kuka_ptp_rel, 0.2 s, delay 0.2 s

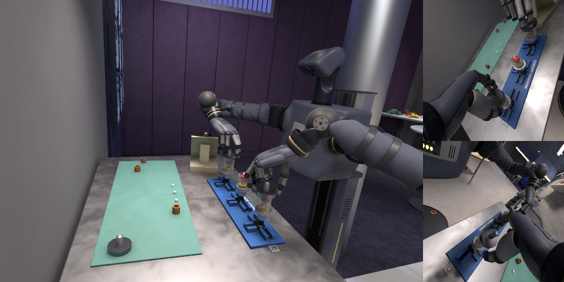R joints 90 41 -77 110 124 -66 -45, 407 -31 994, -2 16 -99, -34 93 16, 62, tips 15 8 124, 24 86 125, 6 85 125, -10 40 64, -22 39 58. L joints 74 78 -54 131 93 -72 14, 414 239 990, 0 0 -100, -76 65 0, 43, tips 15 -17 125, 25 -74 125, 6 -76 125, -10 -43 56, -22 -42 51. Torso joints 601. Base. Camera 777 749 1281, -35 -90 -27, -94 34 8

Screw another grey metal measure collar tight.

R: PTP_REL {A1 1.27, A2 -1.53, A3 -0.97, A4 -0.41, A5 -0.98, A6 -1.31, A7 1.77}
R: GRIP(62.1)
L: PTP_REL {A1 0.01, A2 -0.12, A3 -0.03, A4 0.04, A5 -0.12, A6 -0.05, A7 0.14}
L: GRIP(28.5)
